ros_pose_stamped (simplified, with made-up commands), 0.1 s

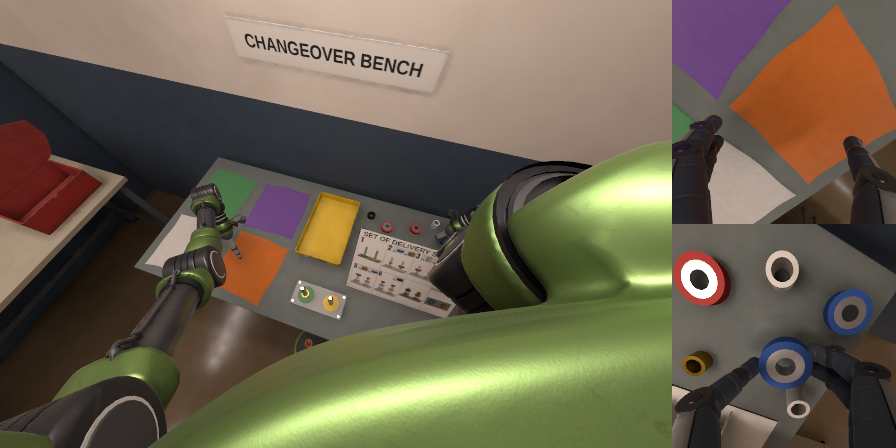R 293 -639 55, 1 -2 -100, -16 -99 1, 48, tips 0 -32 145, 12 32 146, -12 33 146. L 599 220 124, 0 0 -100, -100 0 0, 126, tips 0 75 145, 12 -74 147, -12 -74 147. Base. Head -22 62. Camera 94 -27 981, 43 -17 -88, -37 -93 0
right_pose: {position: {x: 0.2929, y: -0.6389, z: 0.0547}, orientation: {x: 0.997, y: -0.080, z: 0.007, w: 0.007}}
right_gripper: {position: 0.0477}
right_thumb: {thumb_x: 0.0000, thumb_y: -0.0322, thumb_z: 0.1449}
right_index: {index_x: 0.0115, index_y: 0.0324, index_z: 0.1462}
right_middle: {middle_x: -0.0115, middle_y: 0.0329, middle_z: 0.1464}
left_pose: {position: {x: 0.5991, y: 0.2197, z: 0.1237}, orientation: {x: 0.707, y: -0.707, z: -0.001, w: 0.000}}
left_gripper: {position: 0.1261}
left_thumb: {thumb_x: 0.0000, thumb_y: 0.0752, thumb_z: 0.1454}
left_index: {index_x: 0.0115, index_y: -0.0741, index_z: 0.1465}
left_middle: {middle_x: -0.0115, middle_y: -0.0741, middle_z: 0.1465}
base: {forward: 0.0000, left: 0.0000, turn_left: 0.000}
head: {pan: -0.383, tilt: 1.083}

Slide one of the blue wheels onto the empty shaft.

right_pose: {position: {x: 0.3412, y: -0.6194, z: 0.0826}, orientation: {x: 0.995, y: -0.097, z: 0.020, w: 0.021}}
right_gripper: {position: 0.0329}
right_thumb: {thumb_x: 0.0000, thumb_y: -0.0193, thumb_z: 0.1418}
right_index: {index_x: 0.0115, index_y: 0.0223, index_z: 0.1444}
right_middle: {middle_x: -0.0115, middle_y: 0.0216, middle_z: 0.1445}
left_pose: {position: {x: 0.5994, y: 0.2198, z: 0.1235}, orientation: {x: 0.707, y: -0.707, z: -0.001, w: 0.001}}
base: {forward: -0.0001, left: 0.0001, turn_left: 0.000}
